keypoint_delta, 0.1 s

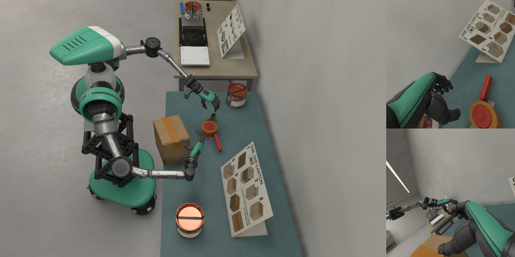R 26 1166 912, -43 15 89, 83 -33 45, 79, tips 15 0 125, 21 94 125, 4 94 125, -12 94 122, -27 95 107. L 155 1212 1174, 25 97 0, -88 23 41, 50, tips 15 -15 124, 21 -80 126, 4 -80 125, -13 -80 122, -28 -83 110. Base. Camera 2209, 3 77 64, 100 -4 0

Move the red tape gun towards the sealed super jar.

R474523486517504511490470494t500502500i500498500m500497500r500499500l500499501 L515511510455506485511501483t500516500i500485500m500485500r500485500l500490498 B500500500
